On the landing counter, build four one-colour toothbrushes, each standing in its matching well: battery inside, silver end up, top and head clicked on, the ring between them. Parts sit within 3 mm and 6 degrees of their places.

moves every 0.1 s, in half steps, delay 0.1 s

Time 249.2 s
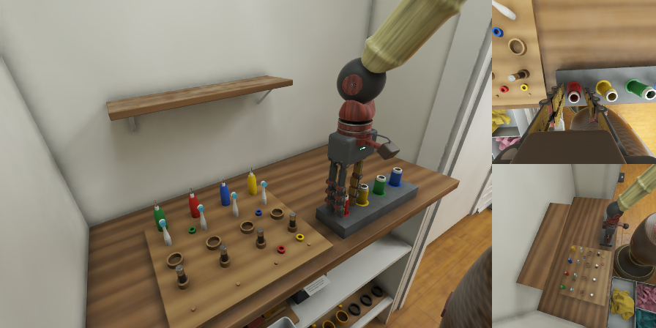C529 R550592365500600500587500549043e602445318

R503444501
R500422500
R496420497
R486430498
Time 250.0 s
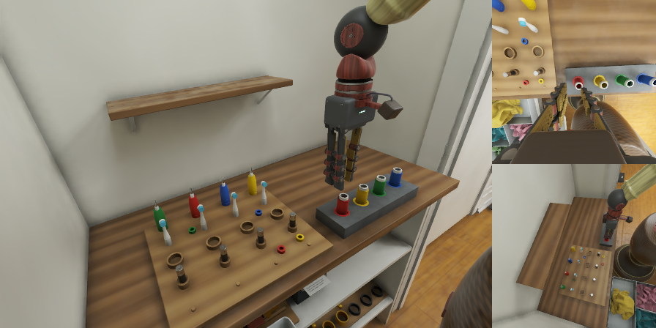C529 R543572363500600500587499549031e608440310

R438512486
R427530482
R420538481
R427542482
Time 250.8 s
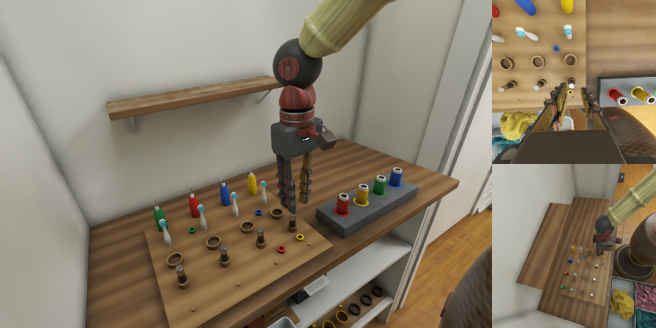C529 R519585358501600500587499549031e588448317

hold
hold
hold
hold
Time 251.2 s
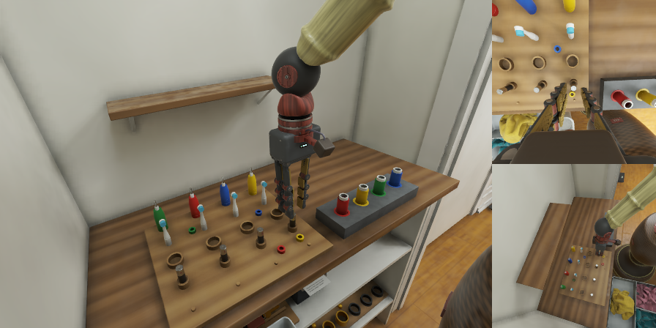C529 R519585358500600500587500549031e588448318

R503508501
R503520501
R503526501
R503520501
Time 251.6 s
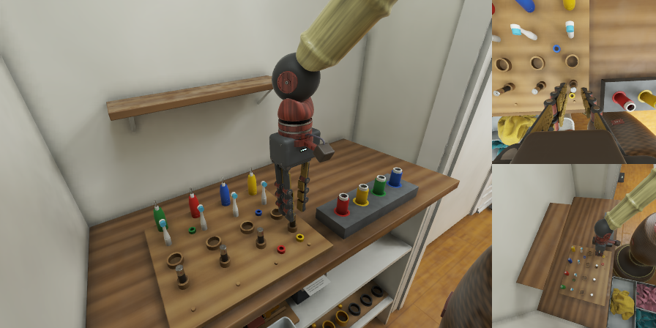C529 R519589358500600500587500549031e586449319

hold
R504500498
hold
R502498499500500500469
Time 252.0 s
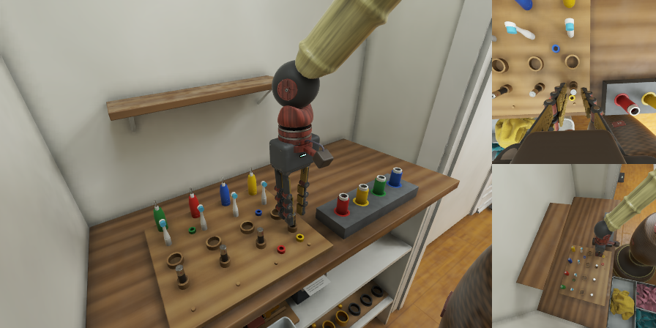C529 R519590358500600500587500549031e586450319

hold
hold
hold
hold
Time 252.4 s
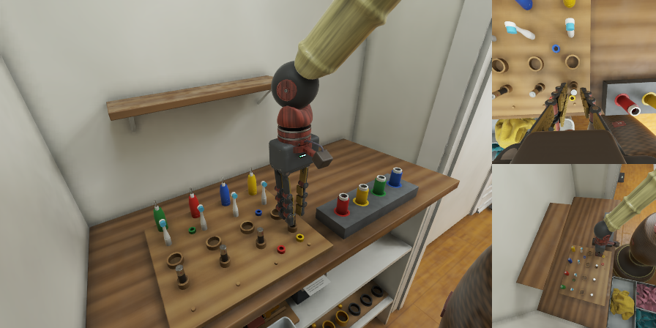C529 R519591358500600500587500549017e585450319

hold
hold
hold
hold
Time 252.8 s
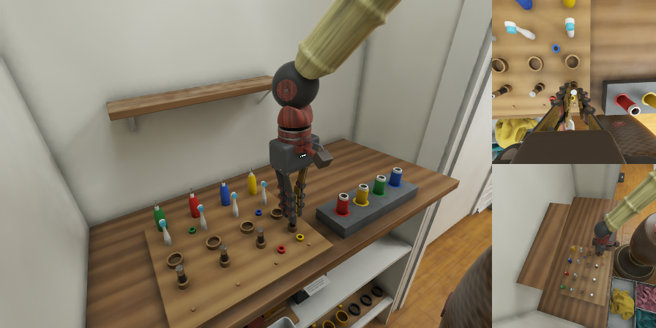C529 R519591358500600500587500549012e585450319

hold
hold
hold
R504474500
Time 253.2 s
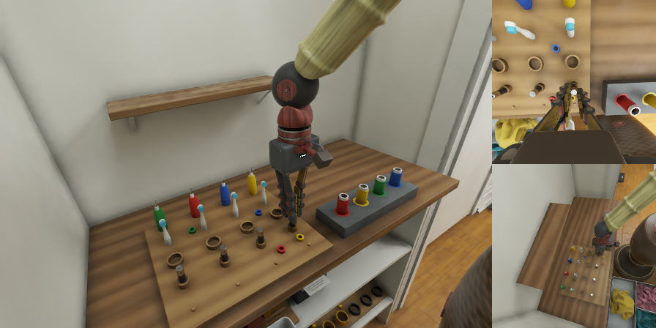C529 R519591358500600500587500549012e585450319

R504450500
R511432504
R521432507
R538440515
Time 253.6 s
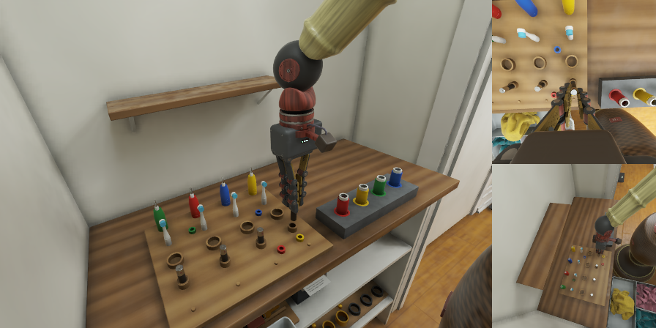C529 R521580358500600500587500549012e592446316

R553448523
R570458530
R585466536500500500500
R600476540
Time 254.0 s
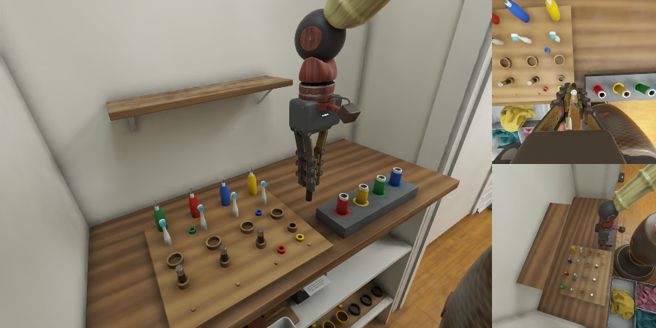C529 R536571365499600500587501549012e603442313

R609480545
R611482546
R611484546
R611484546
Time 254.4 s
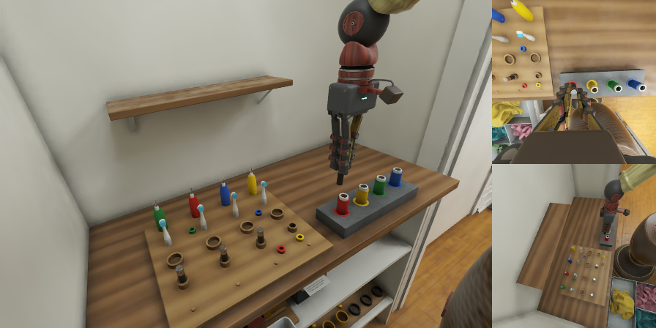C529 R555568373499600499587501549012e614439310

R610484547
R610484547
R610486547
R609486545
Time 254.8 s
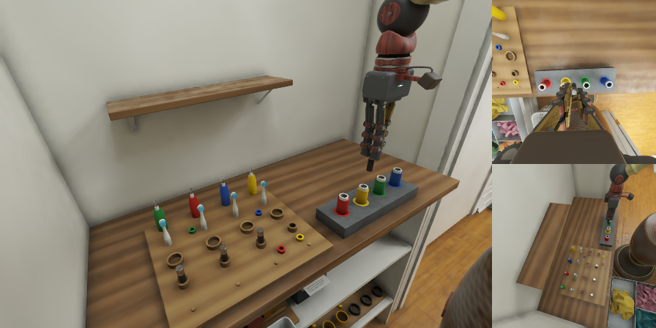C529 R580565384499600500587501549012e620438307

R601490542
R584504535
R564518526501498497500
R539528516
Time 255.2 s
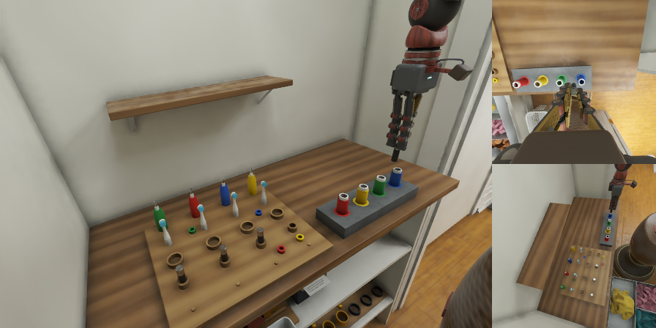C529 R594566390499600499587501549012e622438308

R520530508
R507520501
hold
R501496497
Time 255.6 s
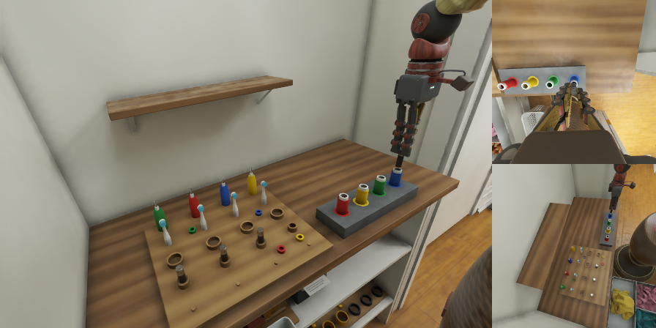C529 R597571391500600500587500549012e622439311

hold
hold
hold
hold
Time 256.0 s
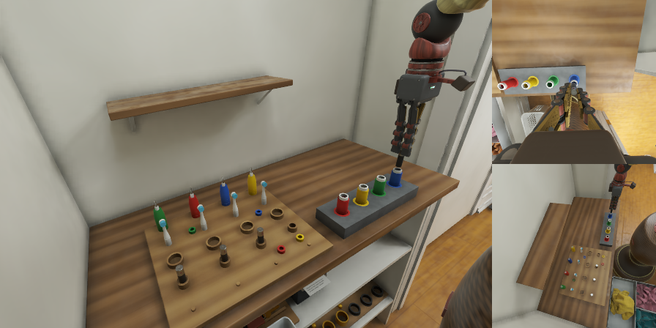C529 R597570391500600500587500549012e622439311

R499498498
hold
hold
hold
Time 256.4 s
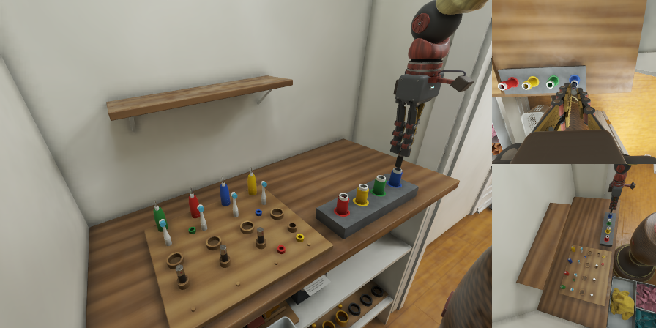C529 R596571391500600500587500549012e622439311

R503500501
R505504502
R504516500
R504528498
R501536497
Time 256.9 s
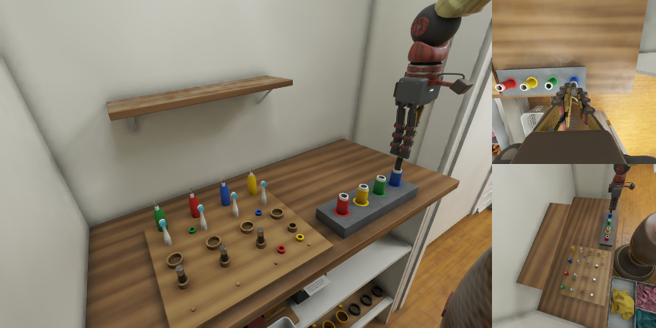C529 R597574391500600500587500549012e621440313

R501536497
R501536497
R502532499
R503520496
